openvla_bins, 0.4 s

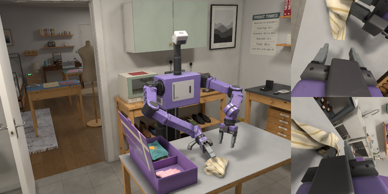R 394 352 1314, 32 61 -73, -24 -69 -68, 30. L 500 289 1397, -11 99 13, -68 -17 71, 69. Base. Camera 786, -5 -96 -27

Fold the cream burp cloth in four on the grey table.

122 131 126 128 128 128 45 128 128 128 128 128 128 187 128 128 128
